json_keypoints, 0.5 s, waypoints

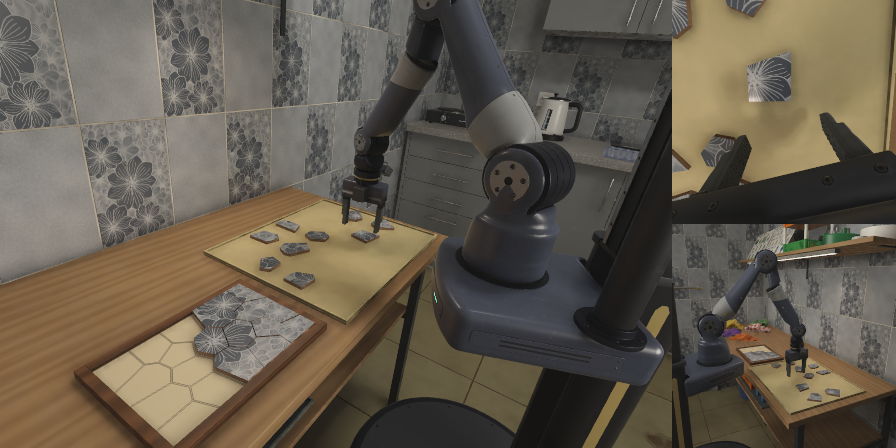R 351 -265 71, 0 0 -100, -96 28 0, 82. Base. Camera 277 659 479, 14 -90 -41, -98 -19 8
{"arm": {"points": [350.3, -265.3, 190.9, 399.5, -279.4, 71.1, 302.0, -250.8, 70.8]}, "base": [0.0, 0.0, 0.000]}

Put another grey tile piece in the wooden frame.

{"arm": {"points": [297.6, -397.3, 172.2, 345.7, -411.6, 52.0, 248.4, -382.2, 52.5]}}
